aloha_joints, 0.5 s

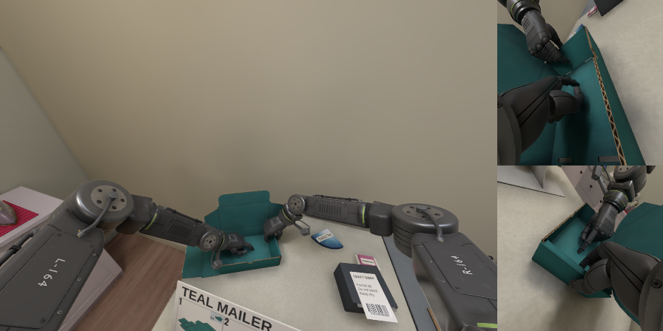R joints 75 40 -104 80 117 -46 -69, 511 -138 839, 1 -4 -100, -2 100 -4, 9, tips 12 25 105, 13 52 104, 5 39 52, -8 36 48, -18 35 44. L joints 92 12 -144 87 122 3 -22, 491 -3 803, 2 -4 -100, -37 93 -5, 0, tips 28 -66 79, 25 -98 99, 5 -34 54, -8 -32 49, -19 -32 46. Torso joints 759. Base. Camera 141 -7 1449, 83 -8 -55, -10 -100 0
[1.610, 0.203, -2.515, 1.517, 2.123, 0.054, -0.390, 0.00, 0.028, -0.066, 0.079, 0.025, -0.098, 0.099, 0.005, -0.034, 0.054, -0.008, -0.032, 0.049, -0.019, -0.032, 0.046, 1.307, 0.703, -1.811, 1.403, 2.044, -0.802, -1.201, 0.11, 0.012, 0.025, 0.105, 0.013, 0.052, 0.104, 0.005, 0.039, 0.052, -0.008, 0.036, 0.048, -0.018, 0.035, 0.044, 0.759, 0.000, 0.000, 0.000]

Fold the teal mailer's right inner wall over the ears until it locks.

[1.591, 0.199, -2.511, 1.495, 2.116, 0.041, -0.392, 0.00, 0.028, -0.065, 0.080, 0.024, -0.088, 0.104, 0.005, -0.034, 0.054, -0.008, -0.032, 0.049, -0.018, -0.032, 0.047, 1.297, 0.703, -1.805, 1.387, 2.056, -0.808, -1.218, 0.00, 0.013, 0.034, 0.102, 0.014, 0.049, 0.104, 0.005, 0.037, 0.054, -0.008, 0.036, 0.047, -0.018, 0.035, 0.044, 0.759, 0.000, 0.000, 0.000]
